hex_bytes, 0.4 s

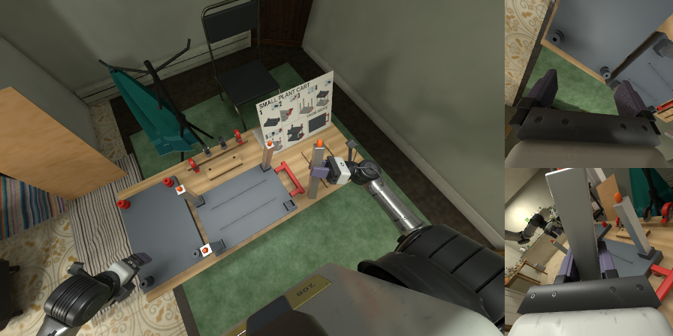R 215 569 220, -100 -1 9, 7 49 87, 30. L -359 606 -107, -2 100 8, 55 -6 83, 94. Base. Head -29 69. Camera 871, 0 93 36, 100 0 0

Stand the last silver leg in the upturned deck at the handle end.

6CC61D914AED8025E3FFF800800800800800800000800800800800800
